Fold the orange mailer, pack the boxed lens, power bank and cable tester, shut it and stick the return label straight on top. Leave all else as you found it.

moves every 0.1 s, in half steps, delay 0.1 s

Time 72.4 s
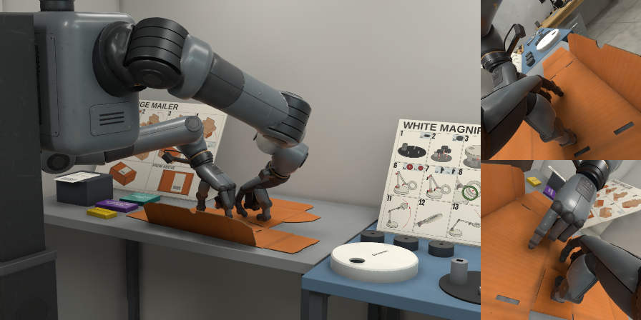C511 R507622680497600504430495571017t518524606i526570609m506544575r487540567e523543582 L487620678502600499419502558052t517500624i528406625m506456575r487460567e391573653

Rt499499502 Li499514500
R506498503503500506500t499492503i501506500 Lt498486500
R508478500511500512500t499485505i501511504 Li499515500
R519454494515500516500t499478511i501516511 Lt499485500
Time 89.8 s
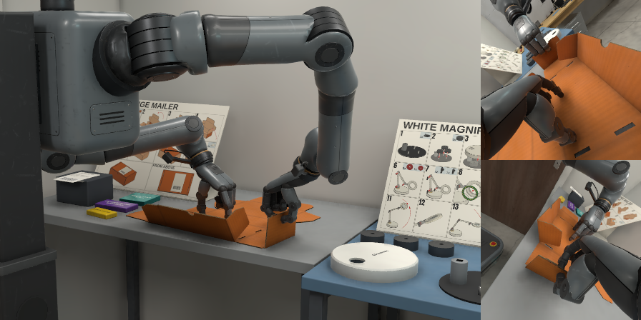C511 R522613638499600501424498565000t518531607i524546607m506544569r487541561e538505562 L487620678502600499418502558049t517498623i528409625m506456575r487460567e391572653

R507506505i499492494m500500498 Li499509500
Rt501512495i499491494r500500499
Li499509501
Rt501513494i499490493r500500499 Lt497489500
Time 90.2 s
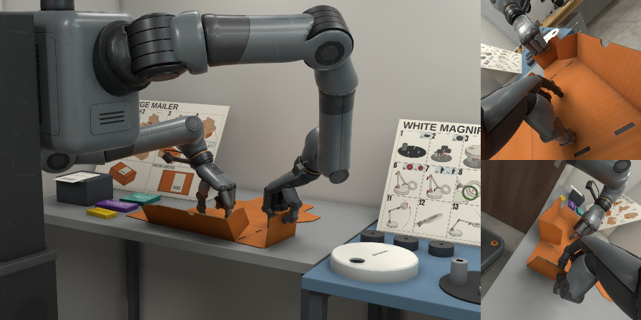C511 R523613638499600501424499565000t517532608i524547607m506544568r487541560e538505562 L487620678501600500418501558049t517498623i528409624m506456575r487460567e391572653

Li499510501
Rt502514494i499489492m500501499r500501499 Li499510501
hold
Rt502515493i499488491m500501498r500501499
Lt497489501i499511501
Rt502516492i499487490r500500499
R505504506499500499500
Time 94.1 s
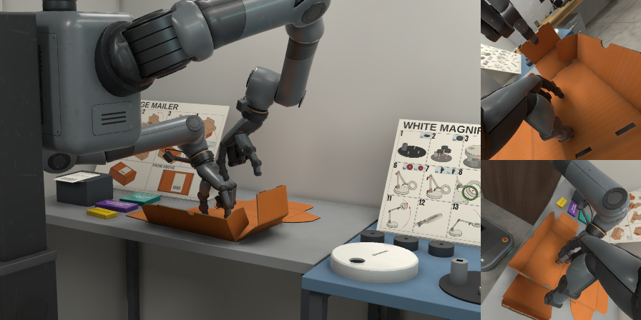C511 R500586655518597485424524560052t517499624i528591625m506543575r487540566e529486579 L487619678500600499419501558039t516490624i527414625m506456575r487460567e391573653

R480502507516494518500t500503500 L485452498497496494500t501506500i501495500
R484520506513494515500 L473432497494492487500t500506500i501491500
R490548507509498510500 L462420497490490482500
R493574507504500507500 L453418496488488481500
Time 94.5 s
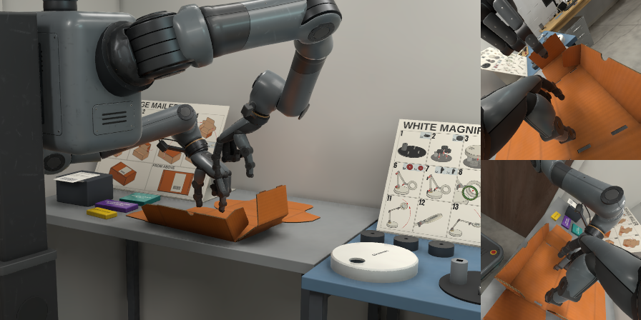C511 R495587658505600496419506558049t517502624i528591625m506543575r487540567e534495574 L483609678505600497417506555043t517495624i527415626m506456575r487460567e386573653

R494586505503500506500 L451436490490478480500i500498500
R496586504 L447460483493468480500e434532433
R496584501504500502500 L443476476494460478500
R494582500506500503500 L441484470496456477500
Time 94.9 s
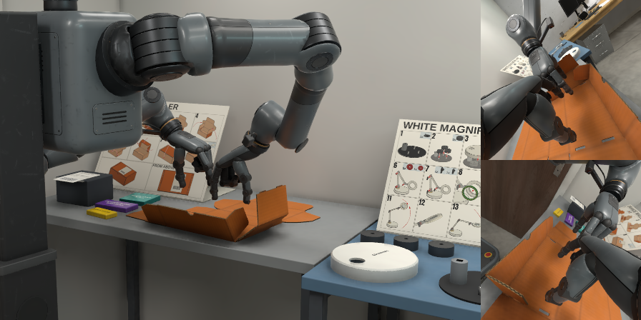C511 R494604659500600498419501558048t517502624i528591625m506543575r487540567e534508577 L473595677521597493411522540048t517498624i527410626m506456575r487460567e372578644

R497570500 L438490470496456477500
R499548501501500501500 L438492470496456477500
R499524501 L442494471496456477500
L445498474495456480500e452482369
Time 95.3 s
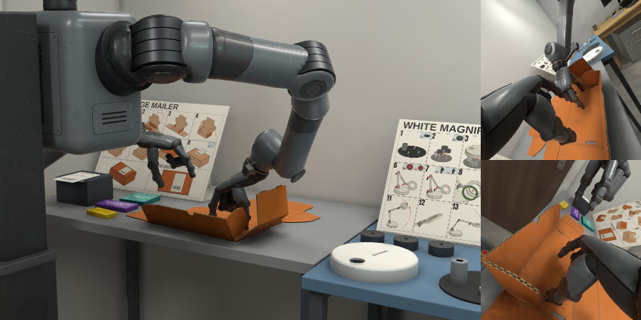C511 R493619660498600500419498558048t517502624i528591625m506543575r487540567e532521578 L460592671539592500408539507048t517498624i527410626m506456575r487460567e356583618

L457518479497466484500e451472401
L470544484499478490500
L488566492499490496500
L503576500499496499500
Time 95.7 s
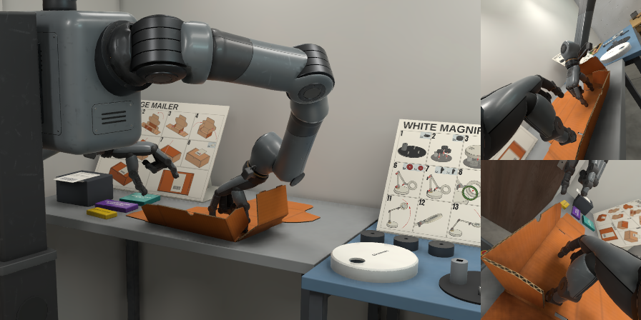C511 R493619659498600501419498558048t517502624i528591625m506543575r487540567e532521578 L450596667548587510415550483048t517498624i527410626m506456575r487460567e347578595

L507566502
L504548502
L501524499
hold
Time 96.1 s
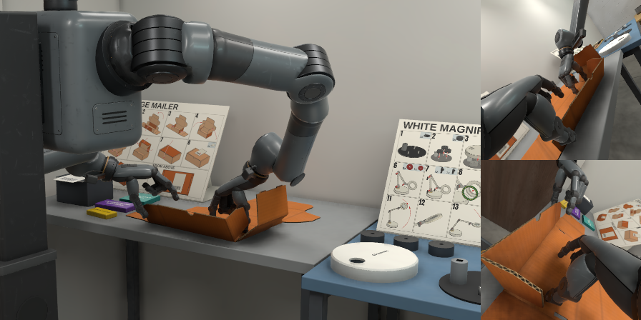C511 R493620660498600501419498558048t517502624i528591625m506543575r487540567e532521578 L450610667549587511415550481048t517498624i527410626m506456575r487460567e346577595

hold
R500502500
hold
hold
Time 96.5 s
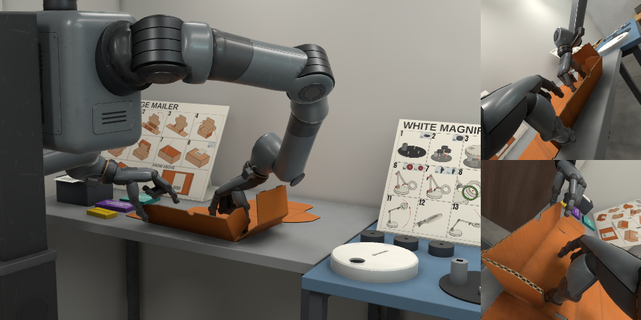C511 R493620660498600501419498558048t517502624i528591625m506543575r487540567e532522578 L450611667549587511415550481048t517498624i527410626m506456575r487460567e346577595

R499498499
R496496496
hold
hold
R500500500
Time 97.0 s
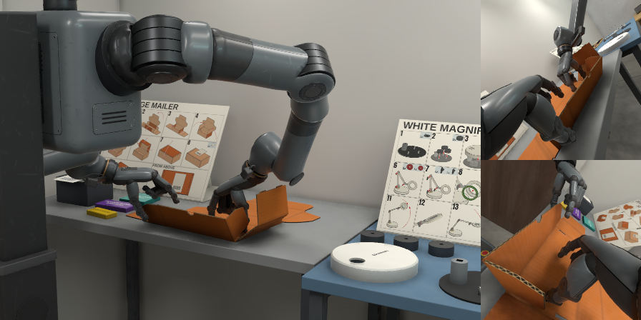C511 R492619659498600501419498558048t517502624i528591625m506543575r487540567e533521578 L450611667549587511415550481048t517498624i527410626m506456575r487460567e346577595

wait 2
R500502500
R500508500
R500514500
R499516499
R500518497
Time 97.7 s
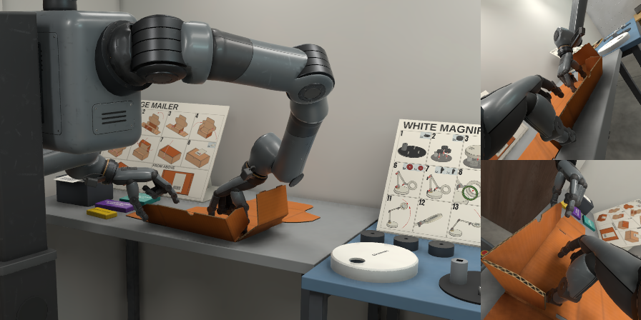C511 R492620659499600501419498558049t517501623i528591625m506543575r487540567e532522578 L450611667549587511415550481048t517498624i527410626m506456575r487460567e346577595

hold
Ri500500499
Rt499502500
hold
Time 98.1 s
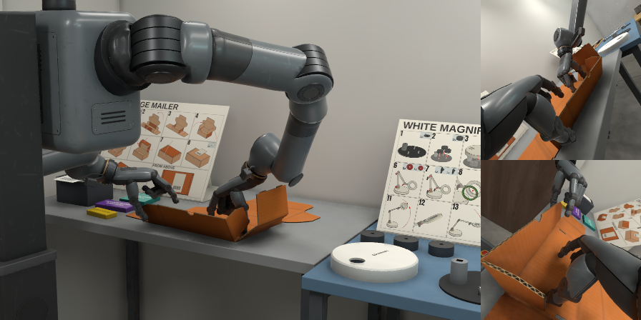C511 R492620659499600500419499558050t517501623i528590625m506543575r487540567e532522579 L450611667549587511415550481048t517498624i527410626m506456575r487460567e346577595

R502520496t499503501 L502496511500504500500
R503522497 L504490526500508500500
R503526497t499504501i500500501 L511488536500512500500e506512551
R503530497 L519488539499516501500
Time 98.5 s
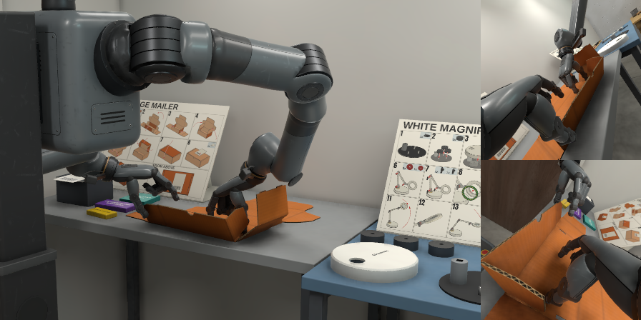C511 R492620659499600500419499558050t517500624i528590624m506543575r487540567e532521579 L450609670549586509415550485048t517498624i527410626m506456575r487460567e345578599

R503532497 L528488534499522501500
Rt499505500 L535488527500528500500
Rt499506500 L537492520499532501500i500500499
L538494512494532503500
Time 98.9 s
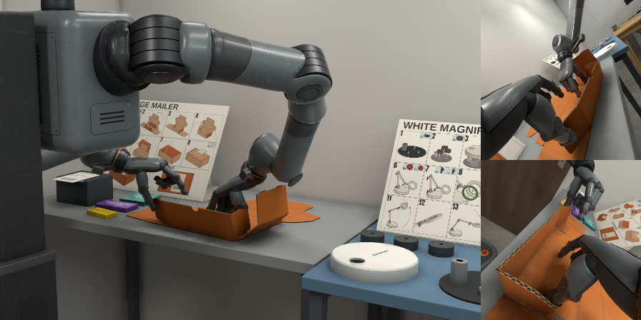C511 R492620659499600500419499558050t517500623i527589625m506543575r487540567e532522579 L456606675550586500414550501050t517499624i527410626m506456575r487460567e348580615

Rt499507501 L536496508489532502500t499498500
Ri500502500 L535500503486532502500
Rt499508501 L531504499487532504500
L529506496486530505500t500497499
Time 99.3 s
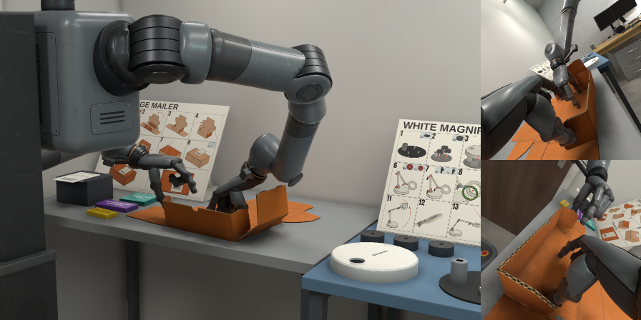C511 R492620659499600500419499558050t517500623i527590625m506543575r487540567e532522579 L464605674547586480415550518050t517499624i528410625m506456575r487460567e354579632

Rt499508501 L527508494483530505500
Rt499509501i500502500 L527508492481530506500t500497500
L526510490483528508500
Rt499509501i500502500 L523512487481526509500t500498501
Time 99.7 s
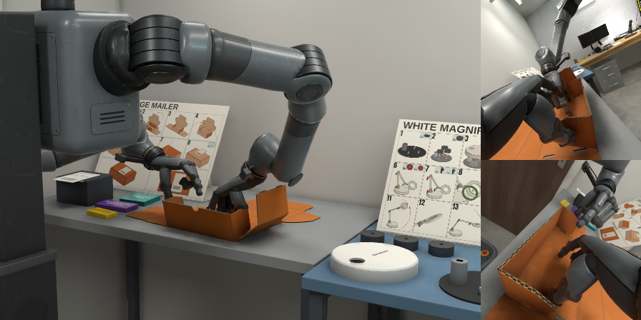C511 R492620659499600500419499558050t517500623i527590625m506543575r487540567e532522579 L469606671537584460419550532048t517498623i528410625m506456575r487460567e364577644

Rt499510501 L522514483481526509500
Ri500502500 L522518477481524509500
L518520473485518508500
L510518472493508504500t501499500
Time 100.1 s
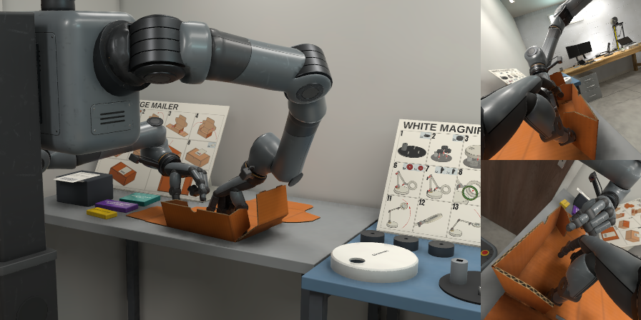C511 R492620659499600500419499558050t517501624i528590625m506543575r487540567e532522579 L473608664522579443423550540047t516497624i528410625m506456575r487460567e375575651

Rt499510500 L504512480
L502506493t501500500
Rt499510500
L504504504
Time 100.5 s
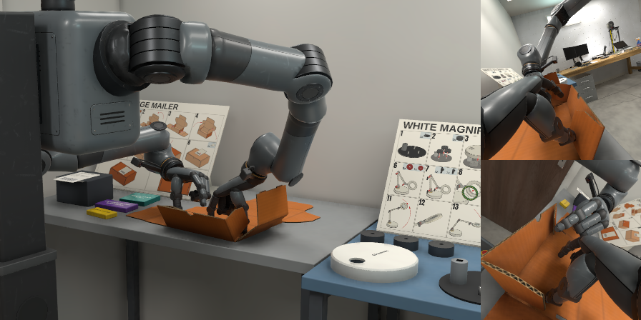C511 R492620659499600500419499558050t517501623i528591625m506543575r487540567e532522579 L473610660520579442424550541047t516497623i528410625m506456575r487460567e376576650

Rt499511501
hold
L503504506
L505506509t501500500
L505506509
